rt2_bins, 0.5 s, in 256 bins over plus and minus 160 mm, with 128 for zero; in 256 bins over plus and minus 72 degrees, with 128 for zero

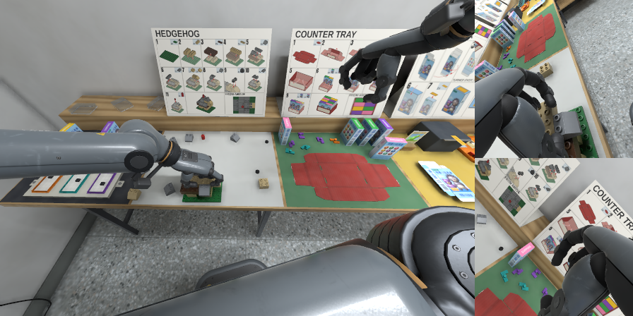R 400 -377 306, 0 0 -100, 100 1 0, 26, tips 17 15 112, 26 71 109, 6 44 74, -13 40 66. L 386 19 71, -4 -1 -100, 4 100 -2, 22, tips 17 -19 107, 26 -72 109, 6 -45 65, -14 -43 56. Head -14 51. Camera 125 -19 498, 61 -15 -77, -24 -97 0

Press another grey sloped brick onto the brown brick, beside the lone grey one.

0 128 128 128 128 128 128 196 128 127 124 128 133 130 128 128 130 128 128 129 128 136 211 128 128 128 195 128 128 128 128 128 128 128 128 135 128 129 134 128 128
